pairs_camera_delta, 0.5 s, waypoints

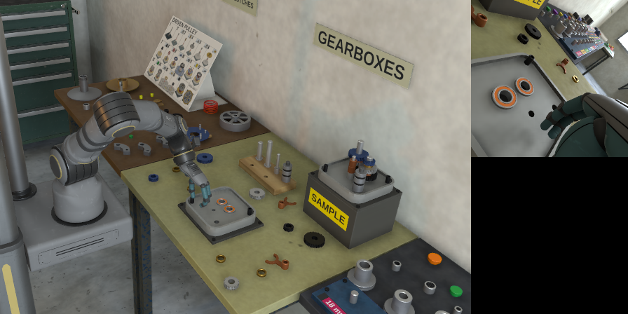R -108 121 1532, -7 85 52, 67 43 -61, 35, tips 12 16 104, 20 64 106, 5 63 105. Base. Camera 947, 6 -86 -51

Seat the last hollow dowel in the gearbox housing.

position x=+0 y=-6 z=-1 rotation rx=-0.9 ry=+0.2 rz=-0.6 grip=-1 thumb thumb_x=+0 thumb_y=+1 thumb_z=+0 index index_x=+0 index_y=-3 index_z=+0 middle middle_x=+0 middle_y=-3 middle_z=+0 | base forward=+0 left=+0 turn_left=+0.0
